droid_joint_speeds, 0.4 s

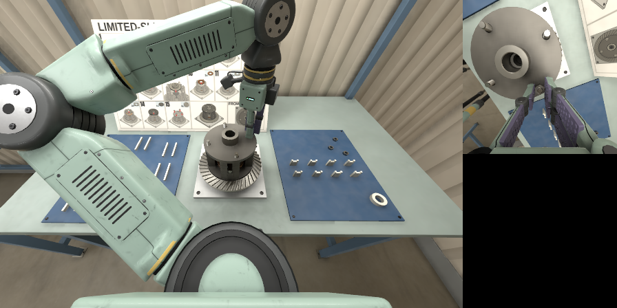R joints -60 115 61 118 54 101 -135, 569 -56 165, 0 0 -100, 92 -40 0, 17. Torso joints 590. Base. Head 0 50. Camera 233 0 459, 64 0 -77, 0 -100 0

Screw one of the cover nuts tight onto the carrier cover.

[0.17, -0.26, -0.12, 0.00, 0.14, 0.25, 1.89, 0.92, 0.000, 0.000, 0.000, 0.000, 0.00, 0.00]
